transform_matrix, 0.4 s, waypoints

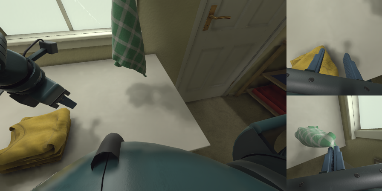R 498 -78 1295, 49 10 -87, 87 2 49, 2. L 370 165 962, 33 -3 -94, -64 -74 -20, 46. Base. Head -14 48. Camera 105 -19 1225, 64 -16 -75, -24 -97 0
right matrix: -0.068 0.871 0.486 0.498 0.994 0.019 0.104 -0.078 0.081 0.490 -0.868 1.295; gripper: 0.002
left matrix: 0.696 -0.636 0.333 0.370 -0.668 -0.744 -0.027 0.165 0.265 -0.204 -0.942 0.962; gripper: 0.046
base: 0.000 0.000 0.000
head: -0.241 0.846

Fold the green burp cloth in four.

right matrix: -0.233 0.855 0.463 0.500 0.969 0.165 0.184 -0.084 0.081 0.491 -0.867 1.294; gripper: 0.003
left matrix: 0.536 -0.782 0.319 0.392 -0.772 -0.607 -0.190 0.164 0.342 -0.144 -0.929 0.984; gripper: 0.056
head: -0.234 0.845
